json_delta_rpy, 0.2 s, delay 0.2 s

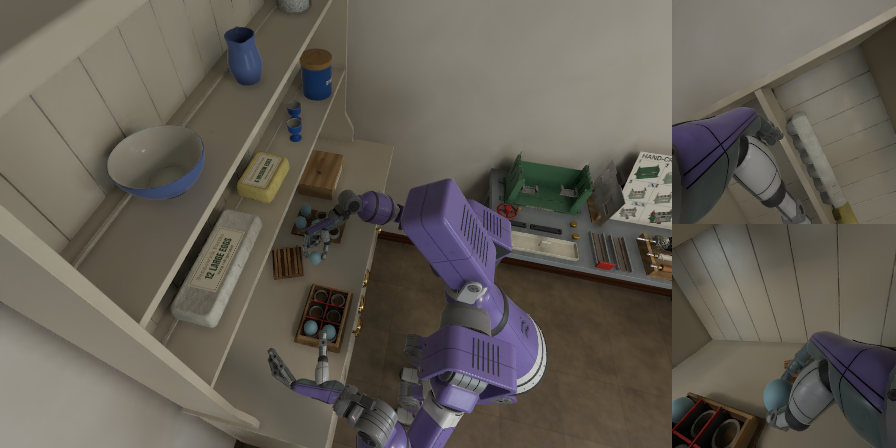R 531 -138 108, -8 73 -68, 99 11 0, 25, tips 15 18 125, 15 70 125, 6 45 65, -10 42 58. L 440 258 394, 54 -83 11, -84 -53 12, 96, tips 15 12 123, 21 -106 124, 4 -106 125, -13 -107 122. Base. Camera 294 497 1197, 14 -58 -80, -97 -24 0

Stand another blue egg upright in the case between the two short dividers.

{"right": {"position": {"x": -26.5, "y": 34.4, "z": 0.5}, "rotation": {"roll": -0.1, "pitch": 0.1, "yaw": 7.7}, "grip": 0.10}}
